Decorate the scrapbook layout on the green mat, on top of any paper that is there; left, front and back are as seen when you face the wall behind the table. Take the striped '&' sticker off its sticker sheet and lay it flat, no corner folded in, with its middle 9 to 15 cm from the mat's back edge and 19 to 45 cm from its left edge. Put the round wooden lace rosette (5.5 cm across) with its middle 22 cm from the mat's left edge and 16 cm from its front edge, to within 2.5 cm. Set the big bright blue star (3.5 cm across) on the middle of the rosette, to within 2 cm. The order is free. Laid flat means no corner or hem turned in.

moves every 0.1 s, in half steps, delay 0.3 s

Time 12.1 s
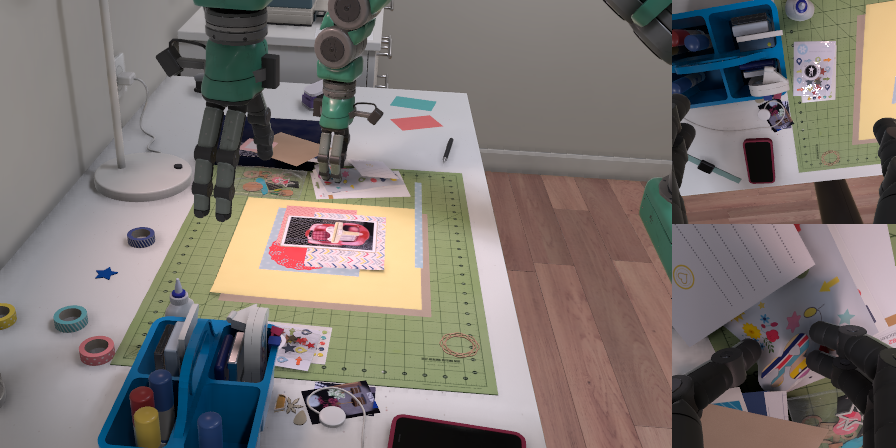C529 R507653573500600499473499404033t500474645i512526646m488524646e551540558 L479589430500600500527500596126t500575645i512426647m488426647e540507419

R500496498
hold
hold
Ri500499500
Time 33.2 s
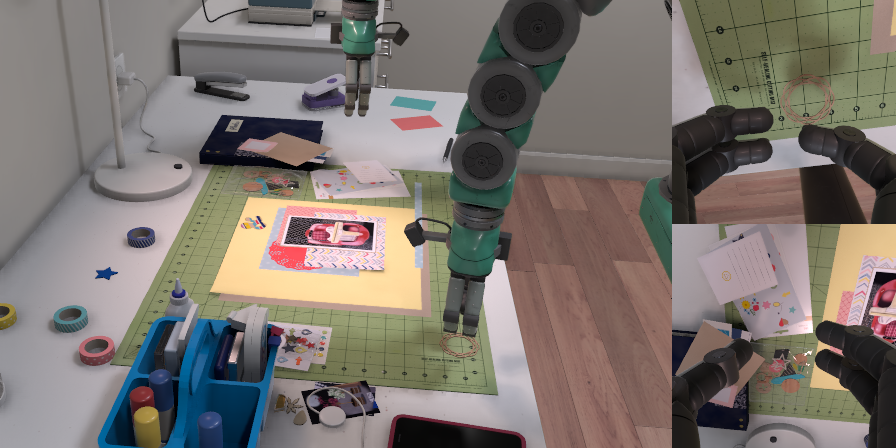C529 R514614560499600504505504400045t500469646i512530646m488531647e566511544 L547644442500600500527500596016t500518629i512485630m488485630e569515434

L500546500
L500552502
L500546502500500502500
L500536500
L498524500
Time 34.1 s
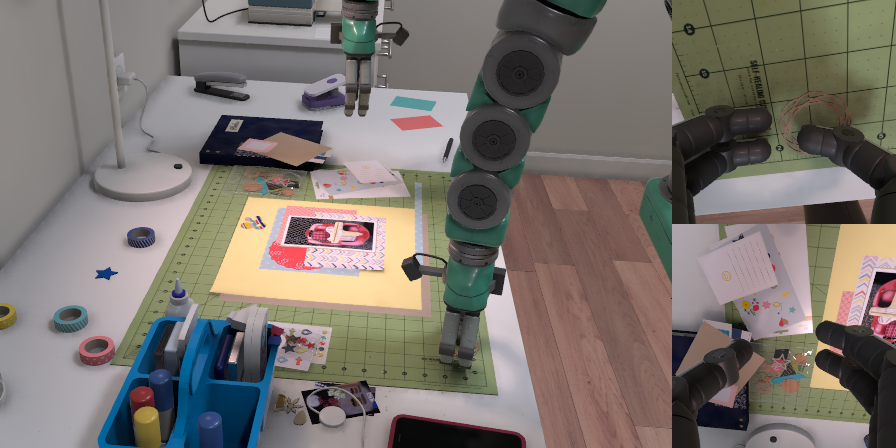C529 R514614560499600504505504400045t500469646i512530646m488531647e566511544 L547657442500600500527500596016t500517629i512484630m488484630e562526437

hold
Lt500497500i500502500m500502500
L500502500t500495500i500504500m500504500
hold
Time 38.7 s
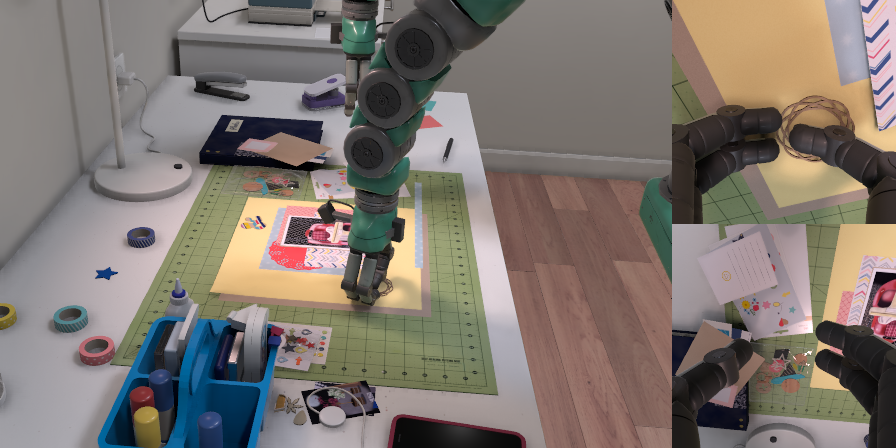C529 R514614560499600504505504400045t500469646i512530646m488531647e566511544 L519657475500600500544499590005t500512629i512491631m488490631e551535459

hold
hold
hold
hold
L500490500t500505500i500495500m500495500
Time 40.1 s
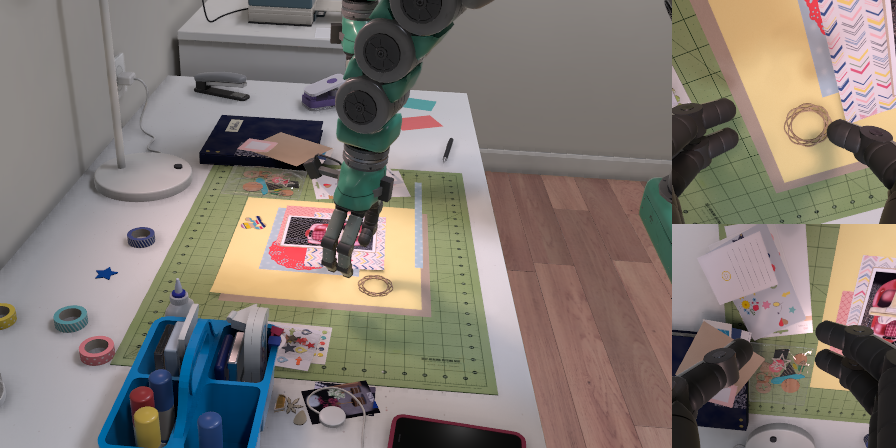C529 R514614560499600504505504400045t500469646i512530646m488531647e566511544 L510640477493599507544497590065t500540640i512458643m488458643e554524454

L401504513517500519500
L399500516518498521500t500501500
L401500515515498519500
L401504515515500519500
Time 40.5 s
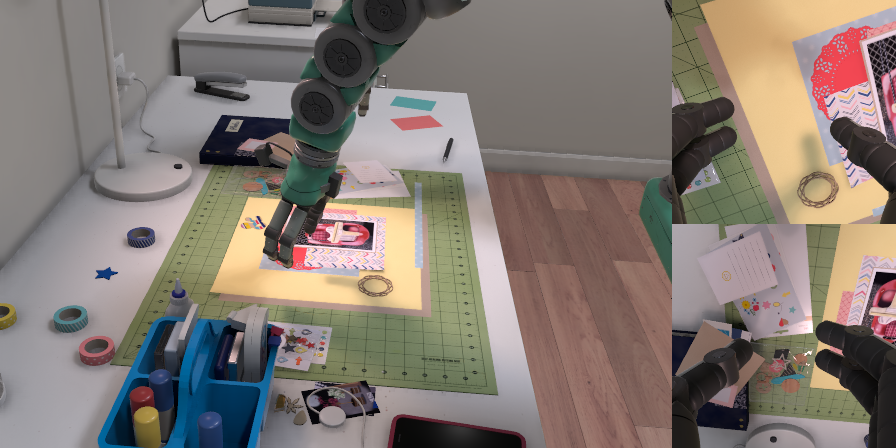C529 R514614560499600504505504400045t500469646i512530646m488531647e566511544 L490638480482597518545492589067t500542643i512458644m488458644e545527448

L399502518517500519500
L401502517517498519500
L399502516517498519500
L401502515515500519500
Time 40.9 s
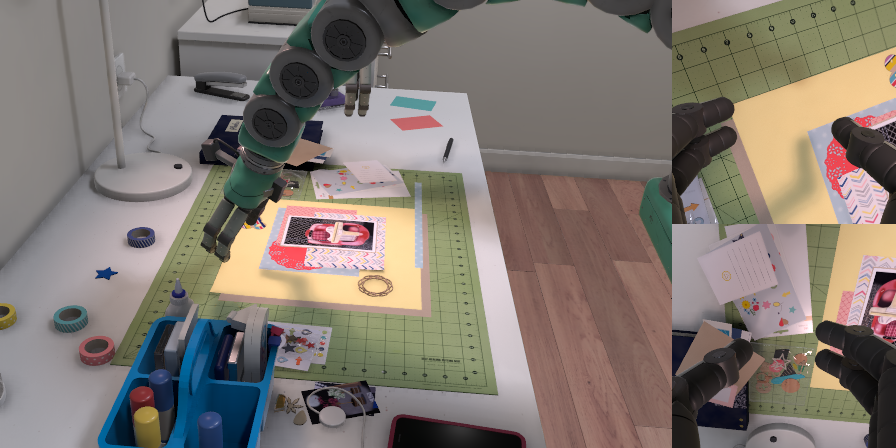C529 R514614560499600504505504400045t500469646i512530646m488531647e566511544 L468638483470591529546487588068t500543643i512458644m488458644e535534443

L399502514513498517500
L401506515511498513500e465578515
L407502515507498510500e463578521
L421502512e461570519
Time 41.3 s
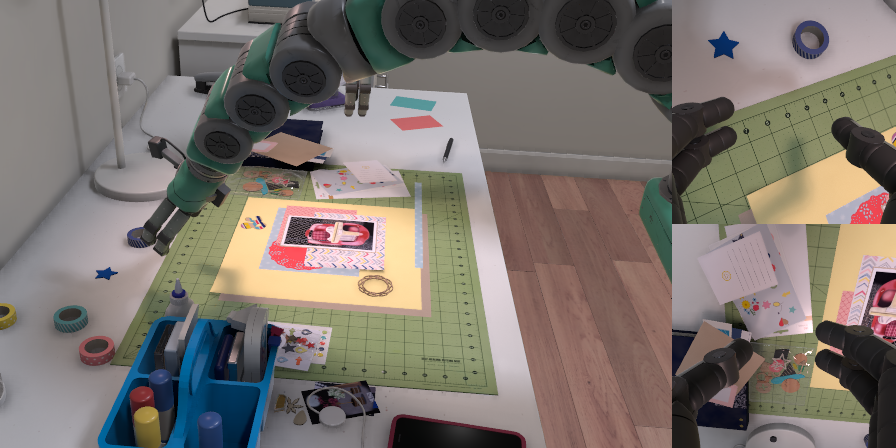C529 R514614560499600504505504400045t500469646i512530646m488531647e566511544 L449638486461584538547483587068t500543643i512458644m488458644e526545440

L441506512e465560513
L457506511
R500500500 L479504508
hold
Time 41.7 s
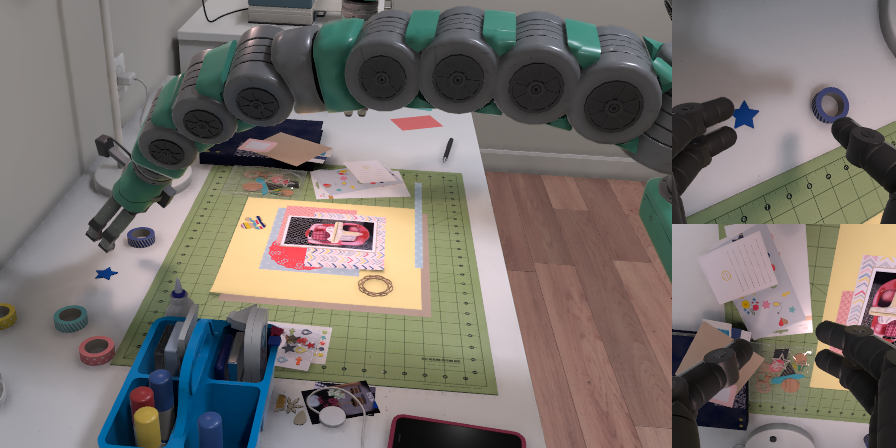C529 R514614560499600504505504400045t500469646i512530646m488531647e566511544 L429638488456580541547482586068t500543643i512458644m488458644e517561444

hold
R500500500
L502504502
L505518508
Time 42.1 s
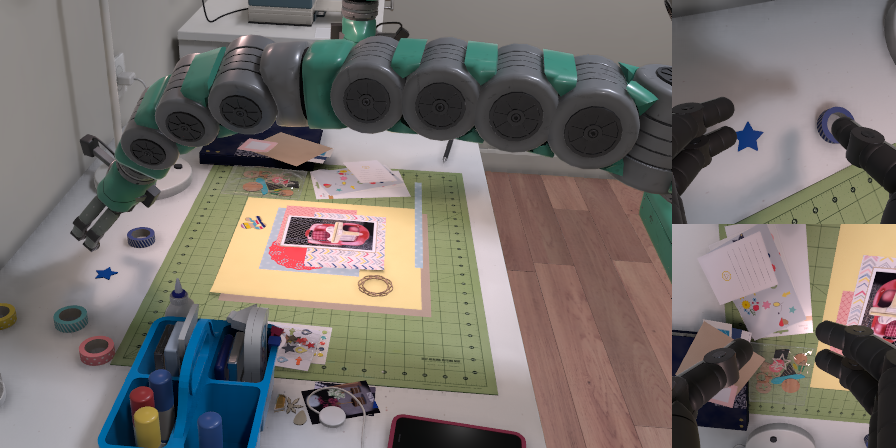C529 R514614560499600504505504400045t500469646i512530646m488531647e566511544 L424639490455580541547482586068t500543643i512458644m488458644e514568445

L505534516502502500500
L505544518
L505544512
L503534508
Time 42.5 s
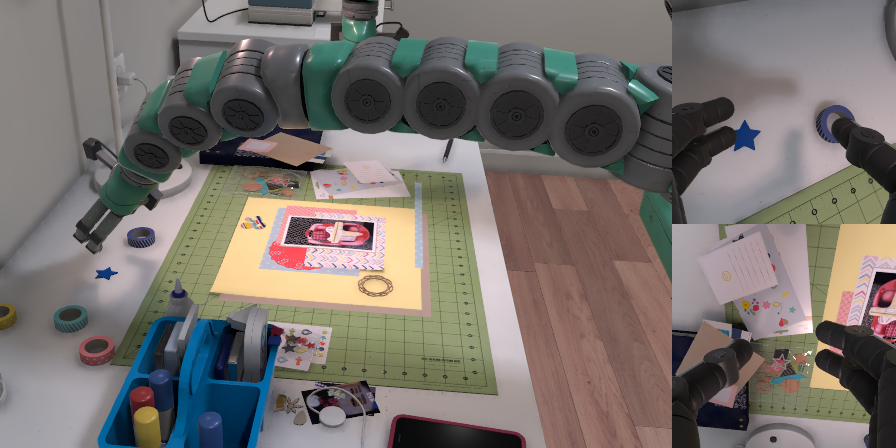C529 R514614560499600504505504400045t500469646i512530646m488531647e566511544 L424641491456580541547482586068t500543643i512458644m488458644e514568446

L500522504502500502500
L500514502
L500510500502500500500
L500504500
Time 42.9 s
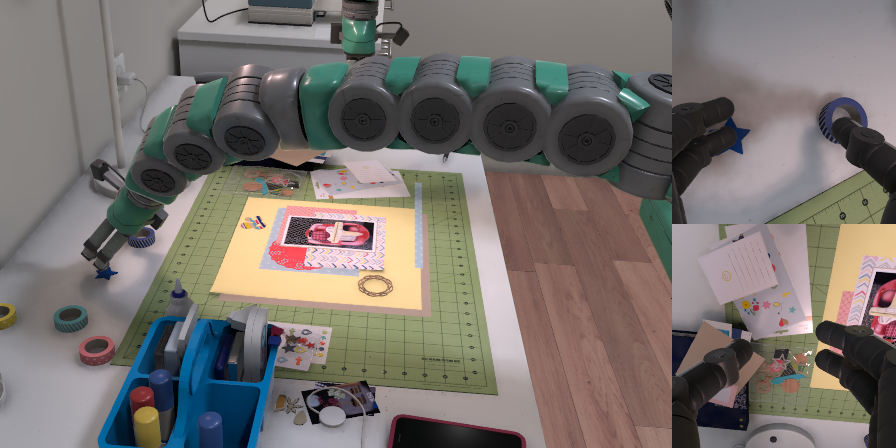C529 R514614560499600504505504400045t500469646i512530646m488531647e566511544 L425650494456579542548481586068t500543643i512458644m488458644e514574447

hold
hold
L504504498500500496500
L509504491497500492500
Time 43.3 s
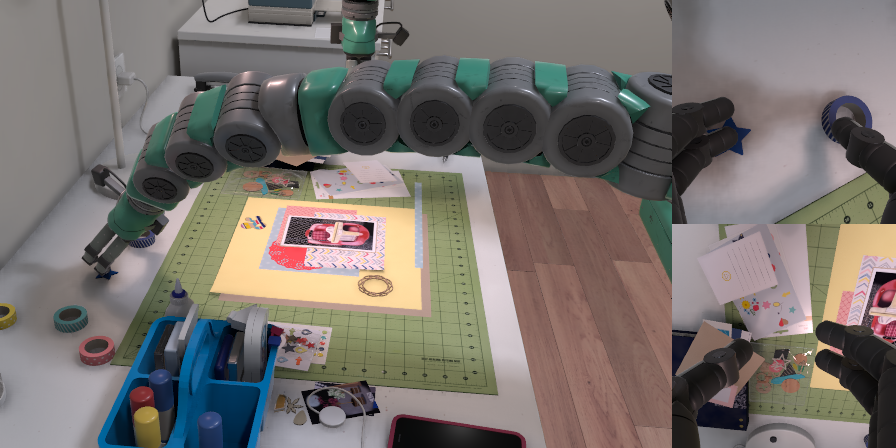C529 R514614560499600504505504400045t500469646i512530646m488531647e566511544 L425651493455579543548480586068t500543643i512458644m488459644e514575447

L517504483495498486500m500498501
L522504476493498482500m500497501
L524504474493500482500
L526506472493500481500m500496501
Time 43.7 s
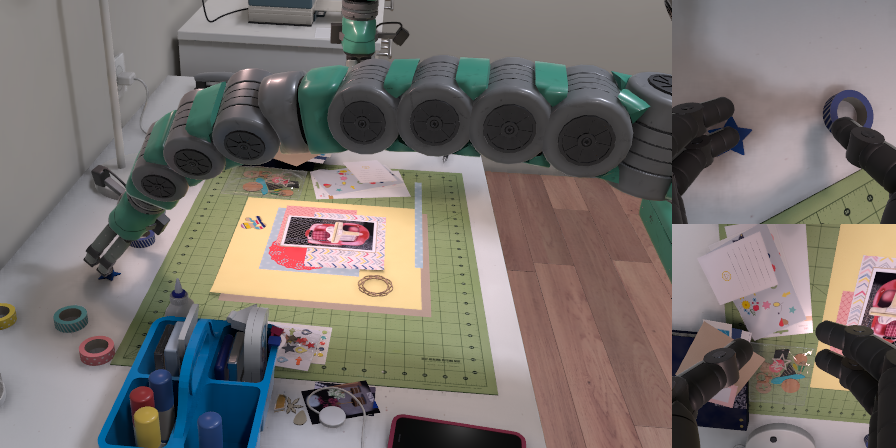C529 R514614560499600504505504400045t500469646i512530646m488531647e566511544 L426651492458581542547480586067t500543643i512458644m488460643e513575447

L526506472493500481500
L524506474493500482500
L518506479495500484500m500495500
L515506483497500488500
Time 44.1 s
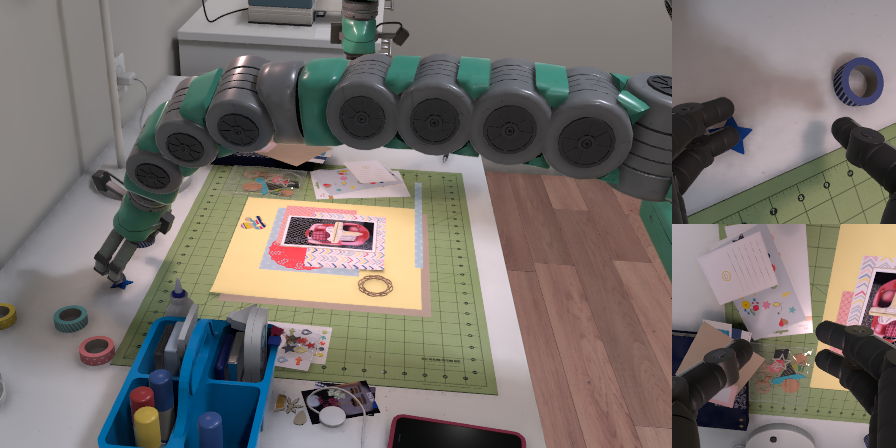C529 R514614560499600504505504400045t500469646i512530646m488531647e566511544 L431651488467587538545479587067t500543643i512458644m488460644e513573446

L509506489m500495500
L506506496500500496500
hold
hold
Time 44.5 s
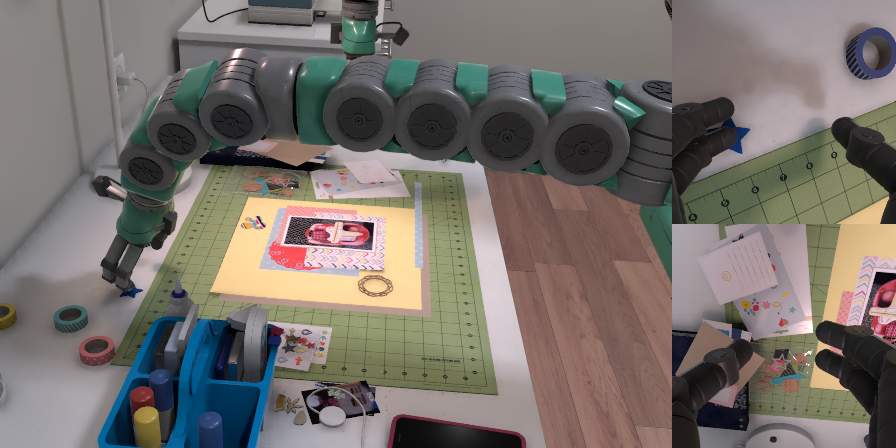C529 R514614560499600504505504400045t500469646i512530646m488531647e566511544 L435651483475591534543479588068t500543643i512458644m488458644e512573444

L502494500496502498500t500495494i500506493m500506493
L502480498490508501500t500491489i500512487m500512487
L497470492484514503500t500488488i500512488m500514488
L495468484478518504500t500491491i500510492m500512492
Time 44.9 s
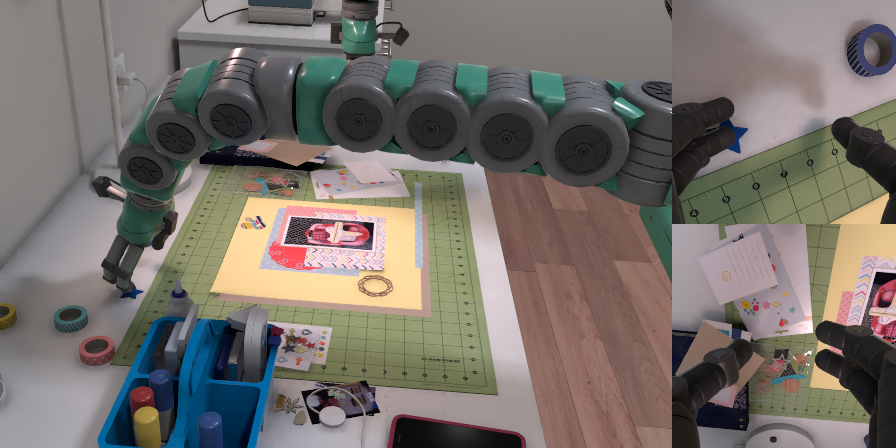C529 R514614560499600504505504400045t500469646i512530646m488531647e566511544 L436651483477591534543479588069t500543643i512458644m488457644e512573444

L496478476474520504500i500502497m500503497
L492484471474522506500i500504499m500503499e492518507
L491494465474522506500t500498500i500503500m500503500e490512499
L494500468476520504500t500503504i500502500m500502500e492510497
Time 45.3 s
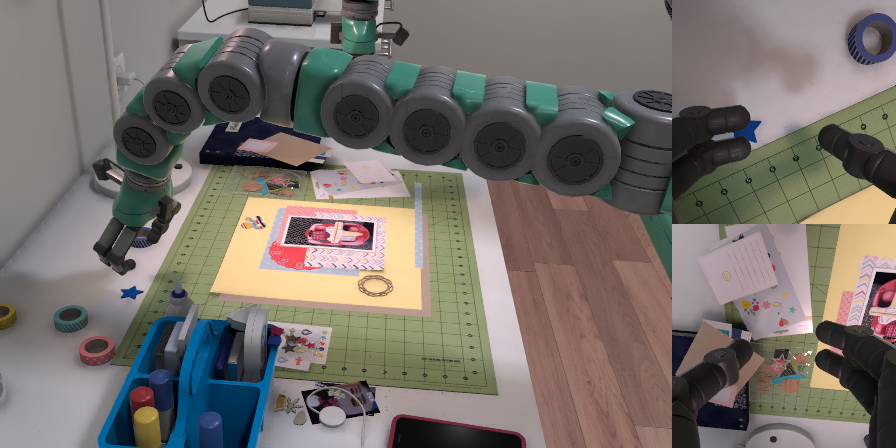C529 R514614560499600504505504400045t500469646i512530646m488531647e566511544 L435645480478595524552491585042t500530630i512472631m488472631e512573447

L497502480484512501500t500494498i500507498m500508498e496506496
L499500492494504500500t500497499i500501500m500501500e498506498
Lt500492496i500504499m500504499
Lt500500501i500498501m500498501
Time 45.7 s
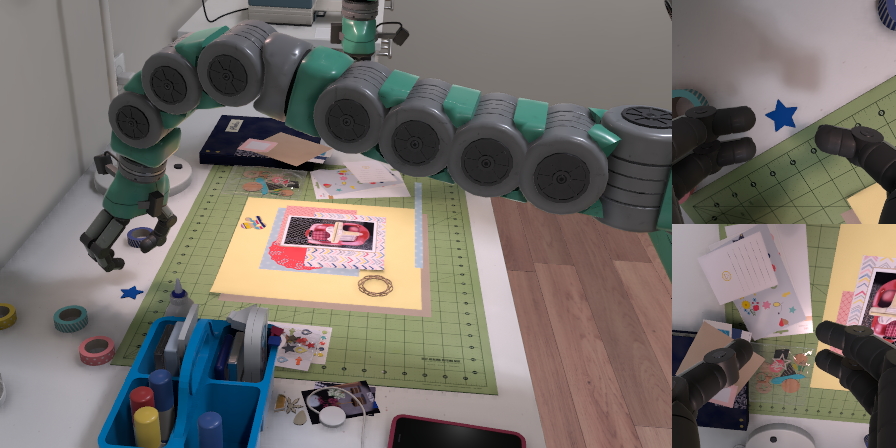C529 R514614560499600504505504400045t500469646i512530646m488531647e566511544 L434644474477597511564506577038t500529630i512474630m488474630e510575447

R500500500 L498504500t500501501m500498501
L498522500
L498542498
L498548500
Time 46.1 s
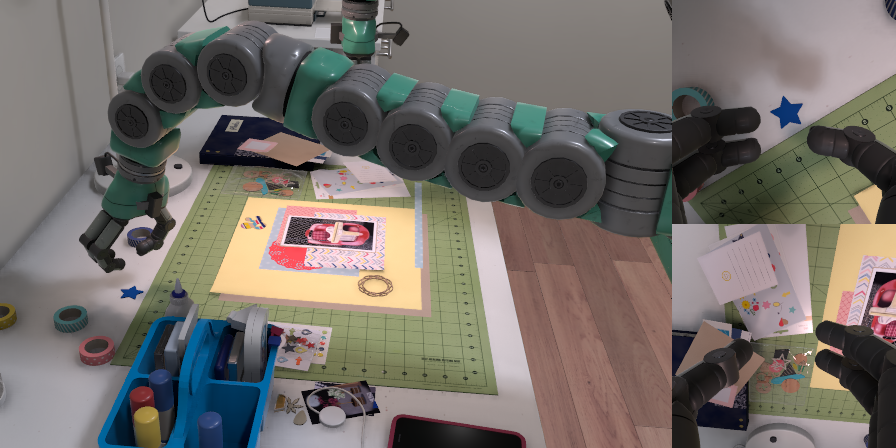C529 R514614560499600504505504400045t500469646i512530646m488531647e566511544 L434644472477597509565508576029t500524628i512477630m488477630e510576447

L498546498
L500536500500500502500
L500526500
L498514500
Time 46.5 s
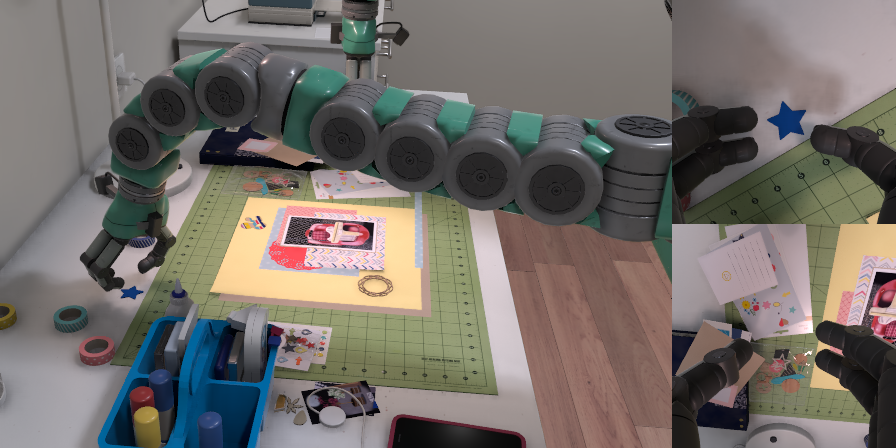C529 R514614560499600504505504400045t500469646i512530646m488531647e566511544 L433651472477597509565508576034t500526630i512475630m488475631e509580447

L500512498
hold
hold
Lt500497500i500502500m500503500
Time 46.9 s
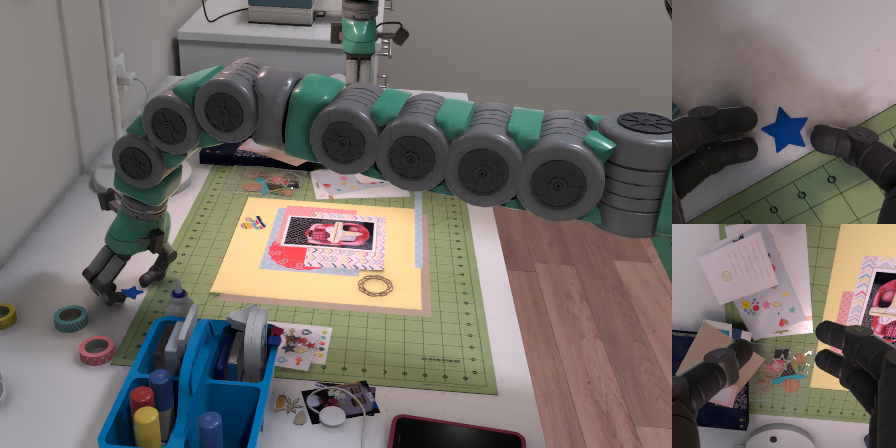C529 R514614560499600504505504400045t500469646i512530646m488531647e566511544 L433657472476597509565509576034t500526630i512475630m488475631e510582447

Lt500494500i500505500m500505500
Lm500505500
Li500505500m500505500
L500502500i500505500m500505500
L500504500t500499500i500505500m500505500
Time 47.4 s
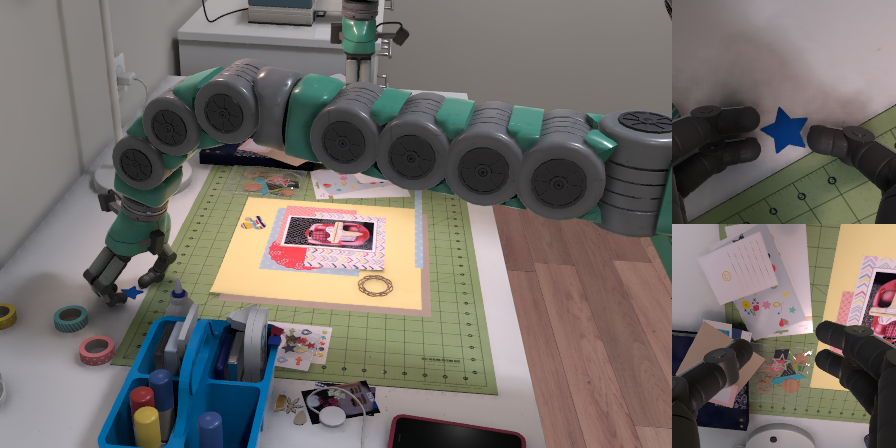C529 R514614560499600504505504400045t500469646i512530646m488531647e566511544 L433658472476597509565509576027t500522629i512478630m488478631e510581447

Lt500498500i500505500m500505500
Lt500497500i500505500m500504500
Lt500497500i500505500m500504500
L500504500t500496501i500505501m500504501
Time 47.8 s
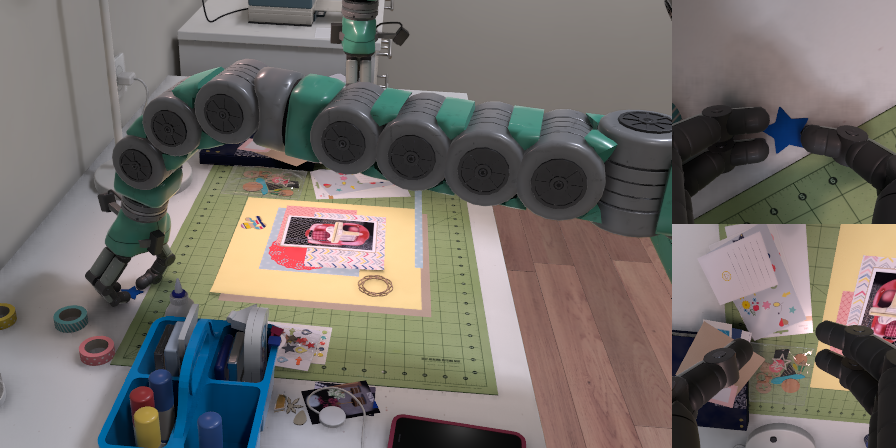C529 R514614560499600504505504400045t500469646i512530646m488531647e566511544 L433658472476597509565509576019t500519629i512484630m488483630e510581447

Lt500496501i500505500m500504501
Lt500501500i500505500m500499501
Li500505500
Lt500499499i500500499m500501500
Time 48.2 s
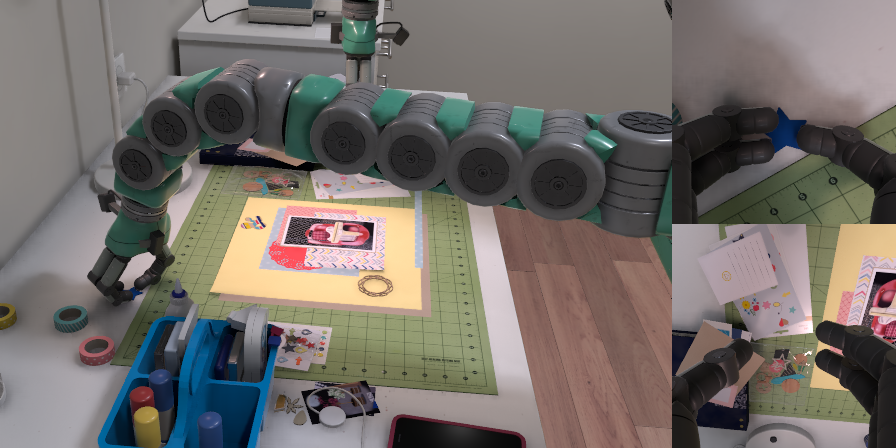C529 R514614560499600504505504400045t500469646i512530646m488531647e566511544 L433658472476597509565509576012t500517629i512489631m488487630e510582447

Lt500497499i500500499m500502500
hold
Lt500497499
hold
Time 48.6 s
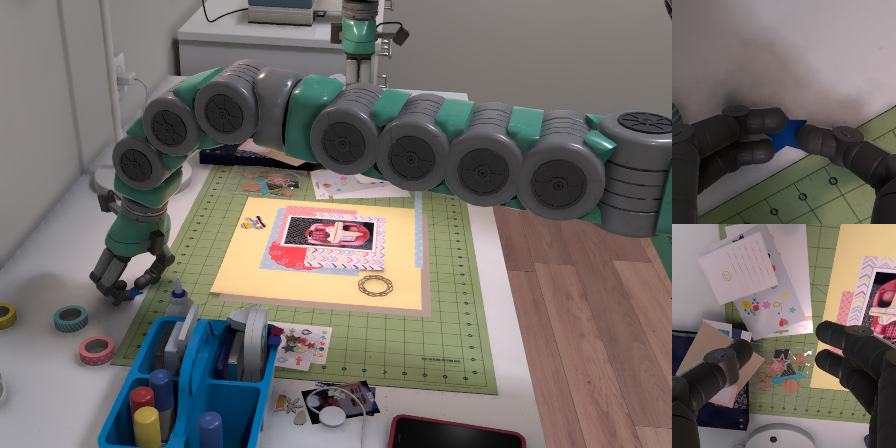C529 R514614560499600504505504400045t500469646i512530646m488531647e566511544 L433658472476597509565509576010t500517629i512493630m488487630e510582447

hold
L500496500
L500488500
L500486500502500502500t500497499i500501500m500503499
L502490498
L510496495
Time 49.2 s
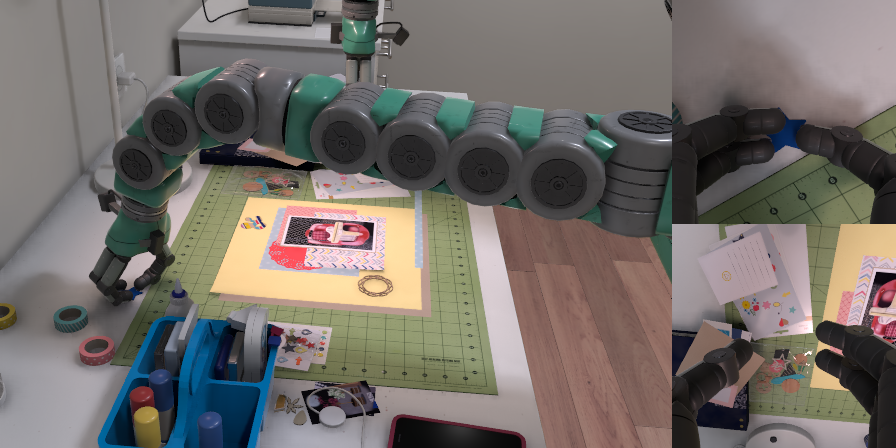C529 R514614560499600504505504400045t500469646i512530646m488531647e566511544 L433658472476597509565509576010t500516629i512493630m488486630e510581447

L512498495t500496501i500503501m500504501
hold
L502498500t500496501m500504501
Lt500496500m500505500
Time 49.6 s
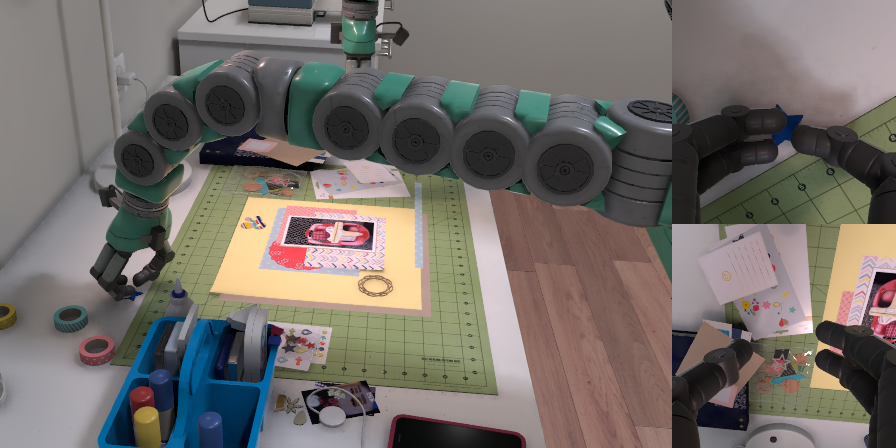C529 R514614560499600504505504400045t500469646i512530646m488531647e566511544 L434656472476596510565509576005t500513628i512493630m488489630e510576447

L500500500t500500501i500496500m500499500
L500494500t500507500i500490500m500492500
L500484500t500513501i500485500m500486500
L500478500504496500500t500517500i500482500m500482500
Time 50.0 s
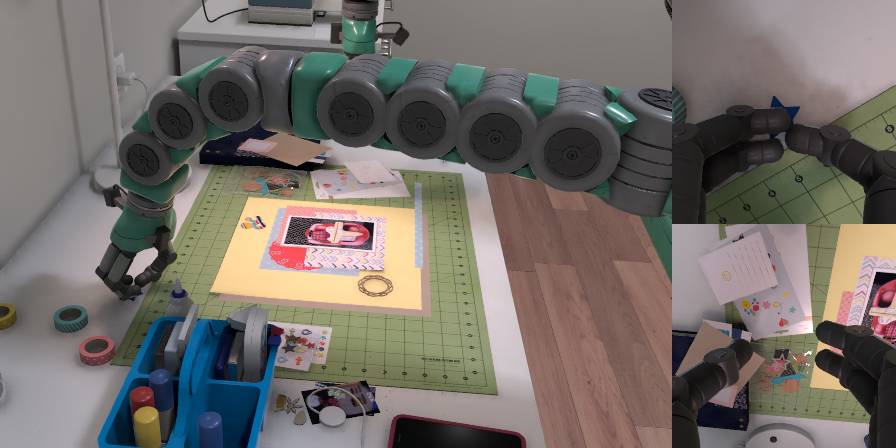C529 R514614560499600504505504400045t500469646i512530646m488531647e566511544 L435655472476596510565509576000t500509629i512496631m488493631e511573447

L500476500510490497500t500518501i500481500m500481500
L500478498514488497500t500517504i500480506m500480506
L500478500514488497500t500516510i500481513m500481513
L498476502514486495500t500513512
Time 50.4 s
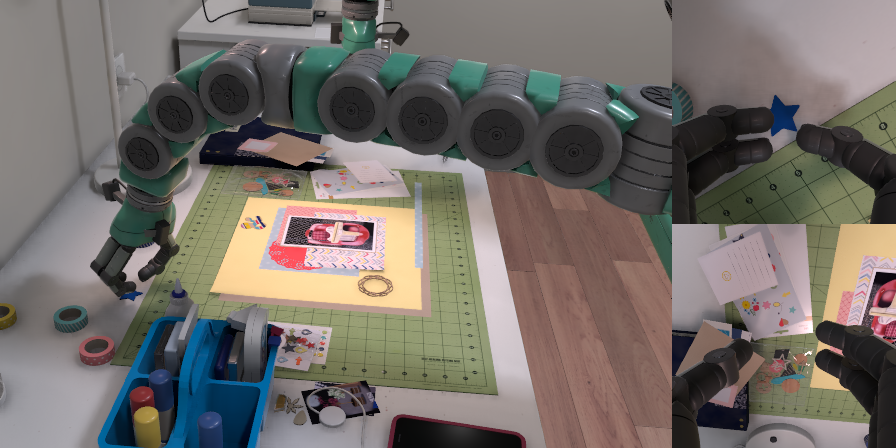C529 R514614560499600504505504400045t500469646i512530646m488531647e566511544 L435653472476596510565508576014t500517630i512486631m488485631e511571446

L498474504514486495500
L498478504516486497500t500503504
L498478506516486497500t500501501
L499480510514488497500
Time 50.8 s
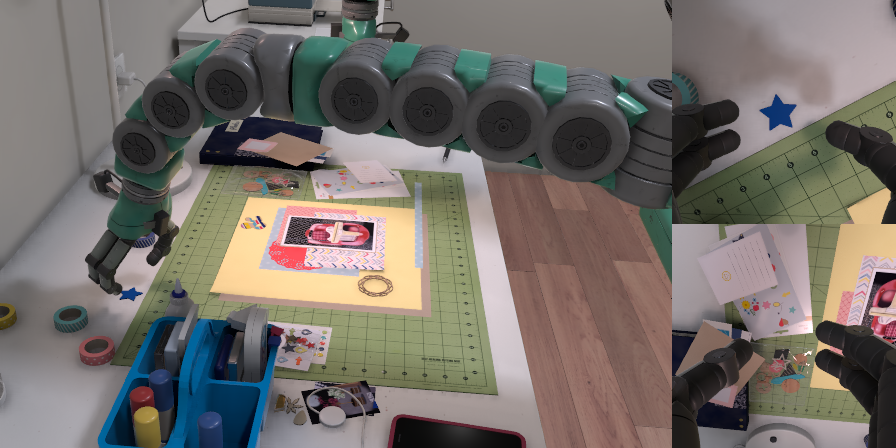C529 R514614560499600504505504400045t500469646i512530646m488531647e566511544 L435648472476596517558500582059t500537637i512462640m488462640e511568443

L497484514514488497500
L495490514514486497500
L495494516514486495500
L497498514510490497500
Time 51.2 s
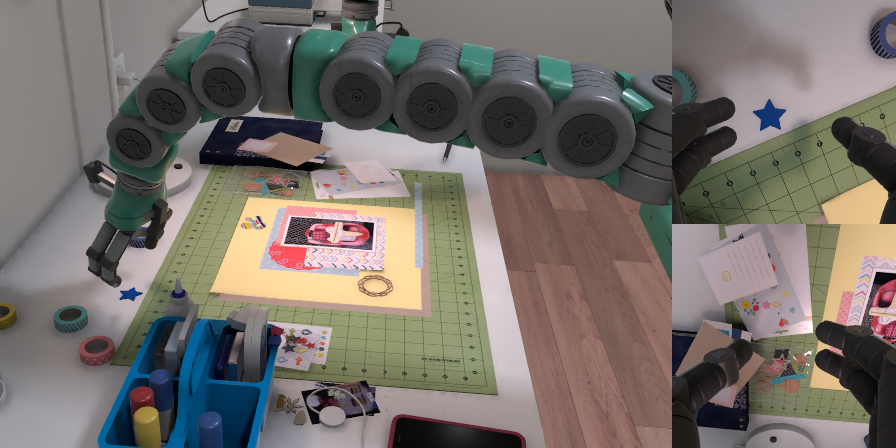C529 R514614560499600504505504400045t500469646i512530646m488531647e566511544 L435643473477594526548488587068t500543643i512458644m488458644e511565440

hold
L500498502502500500500
hold
hold
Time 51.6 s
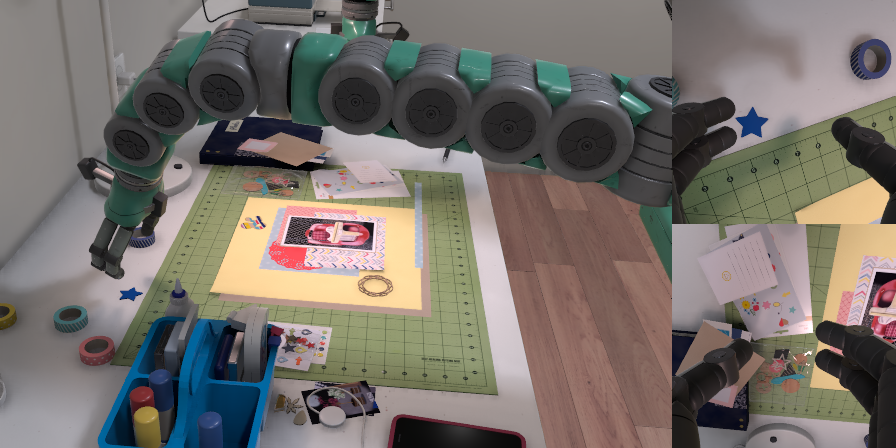C529 R514614560499600504505504400045t500469646i512530646m488531647e566511544 L434641476477592532540479589068t500543643i512458644m488458644e511566439

L503508508
L505520518
L506530522
L505536518
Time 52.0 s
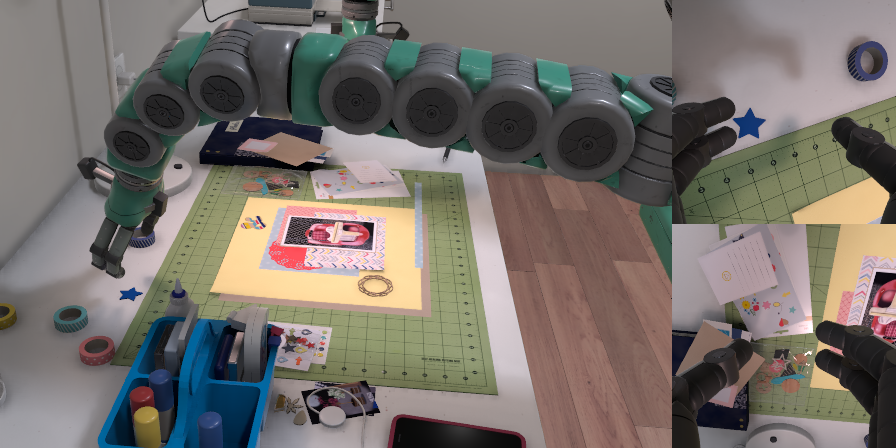C529 R514614560499600504505504400045t500469646i512530646m488531647e566511544 L434641477476591533539478589068t500543643i512458644m488458644e511566439

L505532510
L502526504502500500500
L500518502
L500514500
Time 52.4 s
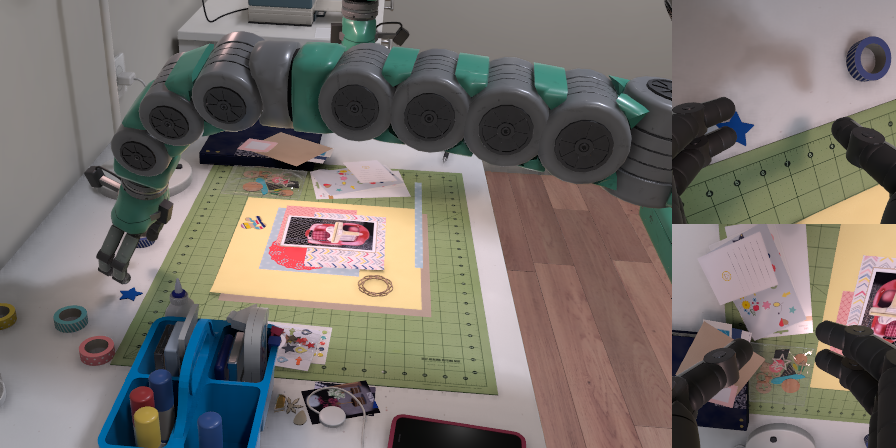C529 R514614560499600504505504400045t500469646i512530646m488531647e566511544 L435647481476591533539478589068t500543643i512458644m488458644e511569441

hold
L500504500
hold
hold
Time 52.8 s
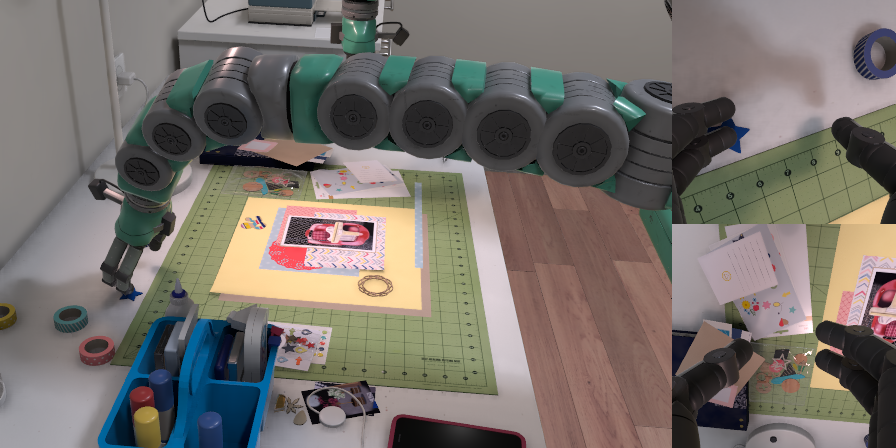C529 R514614560499600504505504400045t500469646i512530646m488531647e566511544 L435651481476591534539477589068t500543643i512458644m488458643e511571442

L499504492500500498500
L499504482m500498501
L498506472498500496500
L500506468498500494500
L504506470498500494500m500496501
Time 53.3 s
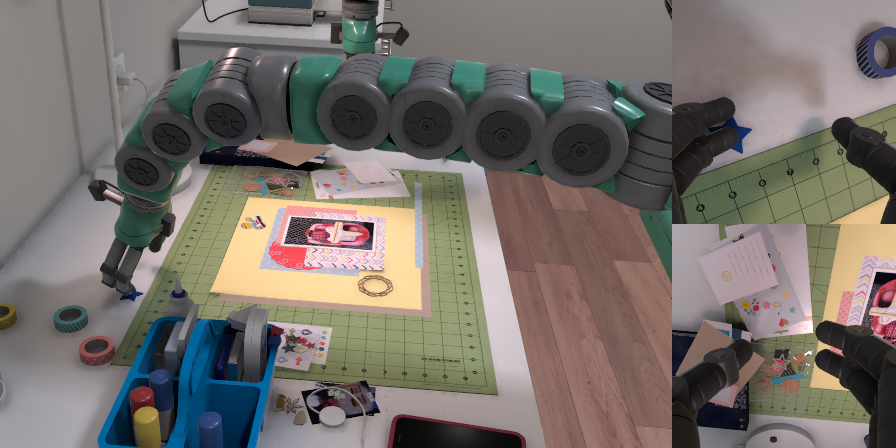C529 R514614560499600504505504400045t500469646i512530646m488531647e566511544 L435651480477591533539478589067t500543643i512458644m488460643e511572442

L506504473498498494500m500495501
L509504483497500492500
L513506491497500490500m500495501
L518506495497500490500
